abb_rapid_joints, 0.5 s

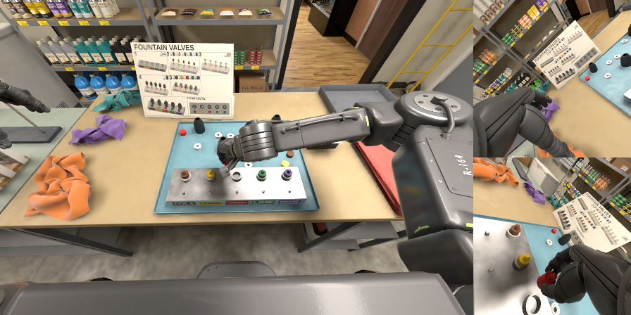R joints 90 30 -98 127 49 -69 72, 418 18 109, 1 1 -100, 83 56 1, 17, tips 13 25 104, 20 54 105, 5 55 104, -8 35 47, -18 35 43. L joints 45 114 -24 123 103 -65 24, 381 402 308, 0 0 -100, -100 0 0, 81, tips 13 10 103, 18 -89 104, 3 -89 105, -11 -90 102, -24 -88 86. Torso joints 665. Base. Head -1 53. Camera 126 -1 527, 60 -2 -80, -2 -100 0
T_ROB_R: MoveAbsJ [89.8,30.2,-97.9,127.2,49.2,-68.7,71.9], vmax, fine, tool0;
T_ROB_R: g_MoveTo 17.3;
T_ROB_R: Set_thumb [12.6,24.9,103.9];
T_ROB_R: Set_index [20.1,54.1,104.8];
T_ROB_R: Set_middle [5.5,55.4,104.5];
T_ROB_R: Set_ring [-8.4,35.0,47.3];
T_ROB_R: Set_little [-18.3,35.0,43.0];
T_ROB_L: MoveAbsJ [45.4,113.7,-24.0,123.4,103.0,-65.4,23.9], vmax, fine, tool0;
T_ROB_L: g_MoveTo 80.6;
T_ROB_L: Set_thumb [12.6,10.3,103.3];
T_ROB_L: Set_index [17.8,-89.0,104.3];
T_ROB_L: Set_middle [3.4,-89.5,105.3];
T_ROB_L: Set_ring [-10.6,-90.1,102.1];
T_ROB_L: Set_little [-23.7,-87.9,85.8];
Set_torso [664.8];
Set_base [0.0,0.0,0.0];
Set_head [-1.4,53.0];

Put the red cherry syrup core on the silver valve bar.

T_ROB_R: MoveAbsJ [89.5,35.4,-98.9,132.1,48.6,-68.5,71.5], vmax, fine, tool0;
T_ROB_R: g_MoveTo 2.7;
T_ROB_R: Set_thumb [13.7,37.2,99.8];
T_ROB_R: Set_index [19.0,48.3,103.1];
T_ROB_R: Set_middle [5.2,49.3,102.1];
T_ROB_R: Set_ring [-8.4,35.1,47.3];
T_ROB_R: Set_little [-18.2,35.4,43.1];
T_ROB_L: MoveAbsJ [45.3,113.6,-23.8,123.2,103.0,-65.5,23.8], vmax, fine, tool0;
Set_base [0.0,0.1,0.0];
